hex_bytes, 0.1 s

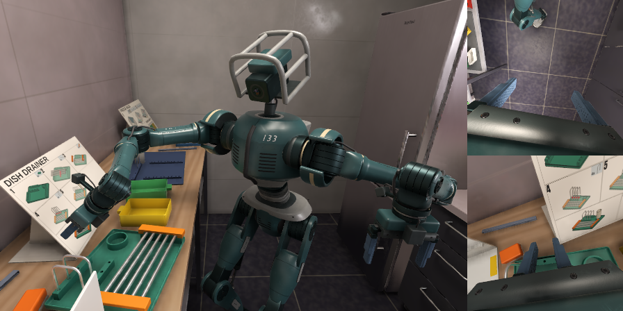R -437 460 601, -70 71 7, 10 0 99, 30. L 389 432 484, 0 100 0, 100 0 -6, 110. Base. Camera 604, 1 35 93, 100 -3 0

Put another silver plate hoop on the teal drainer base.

83793182F8147ED7DCBA4800800800800800800000800800800
